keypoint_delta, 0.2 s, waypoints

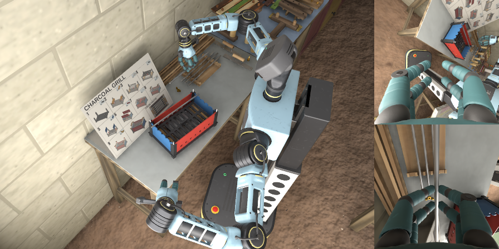R 46 1231 1191, 16 98 -15, 73 -22 -65, 2, tips 19 -9 130, 19 9 130, -19 9 131, -19 -9 130. L -28 1057 437, 7 77 64, 9 -64 76, 20, tips 19 18 131, 19 -18 131, -19 -18 131, -19 18 131. Base. Camera 2157, 2 83 56, 100 -3 0

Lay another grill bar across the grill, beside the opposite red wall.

R490484425504498493497499499t500512495i500482491m500481490r500519491 L500500500501497503500502496i500500500m500500500r500500500 B500500500
